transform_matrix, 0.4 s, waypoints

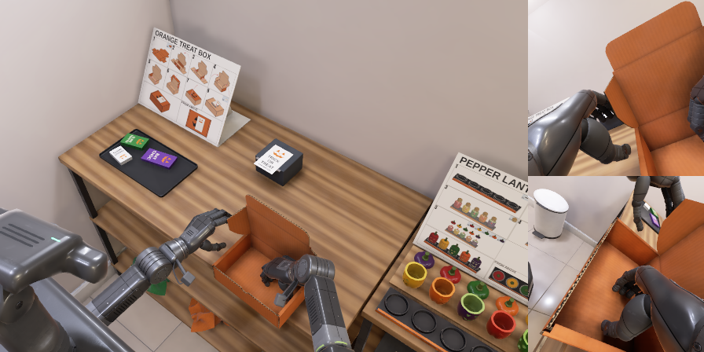R 491 -27 817, 1 0 -100, 11 99 0, 54, tips 15 12 124, 21 79 125, 4 82 125, -13 82 122, -27 85 109. L 499 155 911, 71 -23 -66, -69 -5 -72, 55, tips 15 -12 125, 20 -82 125, 4 -82 125, -13 -82 122, -28 -84 110. Base. Camera -27 -389 1958, 53 42 -74, 61 -79 -1
right matrix: -0.994 0.109 0.008 0.491 0.109 0.994 -0.002 -0.027 -0.008 -0.001 -1.000 0.817; gripper: 0.054; thumb: 0.015 0.012 0.124; index: 0.021 0.079 0.125; middle: 0.004 0.082 0.125; ring: -0.013 0.082 0.122; little: -0.027 0.085 0.109
left matrix: -0.136 -0.691 0.710 0.499 -0.971 -0.048 -0.232 0.155 0.195 -0.721 -0.665 0.911; gripper: 0.055; thumb: 0.015 -0.012 0.125; index: 0.020 -0.082 0.125; middle: 0.004 -0.082 0.125; ring: -0.013 -0.082 0.122; little: -0.028 -0.084 0.110
base: 0.000 0.000 0.000

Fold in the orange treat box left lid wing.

right matrix: -0.994 0.111 0.000 0.488 0.111 0.993 -0.040 -0.029 -0.004 -0.040 -0.999 0.802; gripper: 0.064; index: 0.019 0.096 0.125; middle: 0.005 0.085 0.127; little: -0.027 0.084 0.109
left matrix: -0.050 -0.855 0.516 0.499 -0.954 -0.112 -0.278 0.097 0.296 -0.506 -0.810 0.926; index: 0.021 -0.081 0.126; ring: -0.013 -0.083 0.122; little: -0.028 -0.083 0.109
